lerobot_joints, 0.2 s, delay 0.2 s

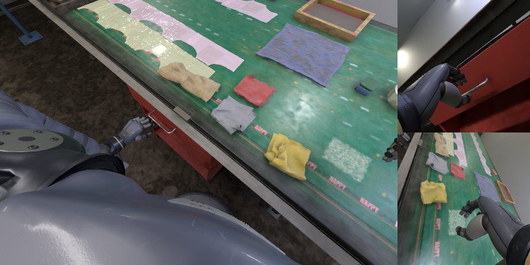R joints 118 103 -105 130 101 -67 -12, 369 -348 1002, 0 0 -100, 77 64 0, 31, tips 15 24 124, 24 69 126, 6 70 125, -10 40 66, -21 39 59. L joints 40 73 -122 96 85 68 -18, 361 362 696, 64 -24 -73, -69 25 -68, 32, tips 15 -23 125, 21 -70 125, 4 -70 126, -12 -71 122, -28 -73 109. Torso joints 654. Base. Head 22 62. Camera 110 24 1347, 43 18 -88, 38 -93 0
{"right_j1.pos": 117.9, "right_j2.pos": 103.1, "right_j3.pos": -104.9, "right_j4.pos": 130.0, "right_j5.pos": 101.0, "right_j6.pos": -67.2, "right_j7.pos": -12.4, "right_grip.pos": 32, "right_thumb_x.pos": 15.2, "right_thumb_y.pos": 24.0, "right_thumb_z.pos": 124.5, "right_index_x.pos": 23.6, "right_index_y.pos": 69.5, "right_index_z.pos": 125.5, "right_middle_x.pos": 6.4, "right_middle_y.pos": 69.7, "right_middle_z.pos": 124.9, "right_ring_x.pos": -9.8, "right_ring_y.pos": 40.1, "right_ring_z.pos": 65.7, "right_little_x.pos": -21.1, "right_little_y.pos": 39.0, "right_little_z.pos": 59.3, "left_j1.pos": 40.4, "left_j2.pos": 73.3, "left_j3.pos": -121.9, "left_j4.pos": 95.9, "left_j5.pos": 85.2, "left_j6.pos": 67.9, "left_j7.pos": -17.9, "left_grip.pos": 33, "left_thumb_x.pos": 15.3, "left_thumb_y.pos": -23.5, "left_thumb_z.pos": 124.6, "left_index_x.pos": 21.1, "left_index_y.pos": -70.4, "left_index_z.pos": 125.0, "left_middle_x.pos": 4.1, "left_middle_y.pos": -70.3, "left_middle_z.pos": 125.8, "left_ring_x.pos": -12.2, "left_ring_y.pos": -70.9, "left_ring_z.pos": 121.8, "left_little_x.pos": -27.8, "left_little_y.pos": -73.3, "left_little_z.pos": 109.0, "t1.pos": 654.5, "forward.pos": 0.0, "left.pos": 0.0, "turn_left.pos": 0.0, "pan.pos": 22.1, "tilt.pos": 62.0}

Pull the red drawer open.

{"right_j1.pos": 117.9, "right_j2.pos": 103.1, "right_j3.pos": -104.8, "right_j4.pos": 130.0, "right_j5.pos": 101.0, "right_j6.pos": -67.2, "right_j7.pos": -12.4, "right_grip.pos": 32, "right_thumb_x.pos": 15.4, "right_thumb_y.pos": 24.0, "right_thumb_z.pos": 123.7, "right_index_x.pos": 24.0, "right_index_y.pos": 69.6, "right_index_z.pos": 124.9, "right_middle_x.pos": 5.7, "right_middle_y.pos": 70.7, "right_middle_z.pos": 124.7, "right_ring_x.pos": -9.8, "right_ring_y.pos": 40.0, "right_ring_z.pos": 65.7, "right_little_x.pos": -20.7, "right_little_y.pos": 39.0, "right_little_z.pos": 59.3, "left_j1.pos": 39.5, "left_j2.pos": 68.0, "left_j3.pos": -120.2, "left_j4.pos": 90.5, "left_j5.pos": 86.7, "left_j6.pos": 68.9, "left_j7.pos": -16.6, "left_grip.pos": 33, "left_thumb_x.pos": 15.4, "left_thumb_y.pos": -23.2, "left_thumb_z.pos": 124.7, "left_index_x.pos": 21.1, "left_index_y.pos": -70.5, "left_index_z.pos": 125.0, "left_middle_x.pos": 4.1, "left_middle_y.pos": -70.2, "left_middle_z.pos": 125.8, "left_ring_x.pos": -12.3, "left_ring_y.pos": -70.9, "left_ring_z.pos": 121.9, "left_little_x.pos": -27.5, "left_little_y.pos": -73.2, "left_little_z.pos": 109.1, "t1.pos": 654.5, "forward.pos": 0.0, "left.pos": 0.0, "turn_left.pos": 0.0, "pan.pos": 22.2, "tilt.pos": 62.0}
